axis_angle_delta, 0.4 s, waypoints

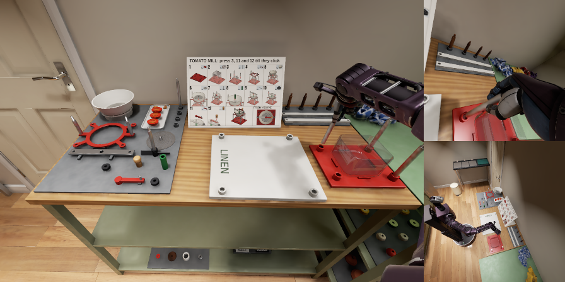R 554 -559 162, 3 -4 -100, 50 -86 5, 6, tips 12 30 104, 21 48 105, 5 47 105, -9 36 47, -18 35 43. Base. Head -14 41. Camera 133 -24 532, 73 -18 -66, -24 -97 0

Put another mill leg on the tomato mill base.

position: 0.0 0.0 -0.7; gripper: 0.0; thumb: 0.1 1.3 -0.5; index: -0.3 -0.9 -0.4; middle: 0.0 -0.5 -0.2; ring: 0.0 0.0 0.0; little: 0.0 0.0 0.0
base: 0.0 0.0 0.0
